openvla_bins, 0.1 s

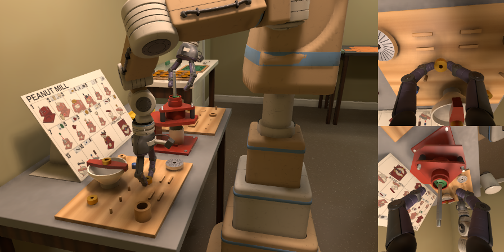R -37 -146 1031, -27 96 6, 72 24 -65, 63, tips 0 -41 146, 0 39 147. L -121 152 836, 1 93 38, -28 36 -89, 20, tips 0 19 145, 0 -18 146. Base. Camera 478, -2 -93 -37

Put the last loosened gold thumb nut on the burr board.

128 128 128 128 128 128 129 128 128 128 128 128 128 128 128 128 128 128 128 12 128 128 128 128 128 128 128 128 128
